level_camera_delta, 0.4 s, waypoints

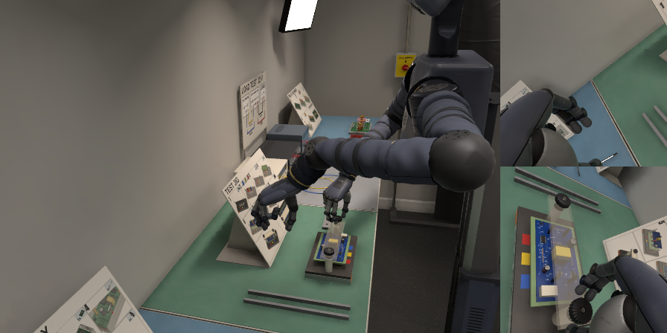R 274 717 1331, 1 100 1, -78 1 -63, 36, tips 15 21 124, 24 72 125, 6 73 125, -10 40 65, -22 40 58. L 42 509 920, 0 100 0, 95 0 -31, 40, tips 15 -19 124, 24 -74 125, 6 -75 125, -10 -40 66, -21 -39 60. Base. Camera 822, -2 36 93, 100 5 0

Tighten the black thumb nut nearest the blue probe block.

R498498503499419500501t500499500i500500500m500500500r500500501l500500501 L500500500500500500501t500500500i500500500m500500500r500500500l500500500 B500500500
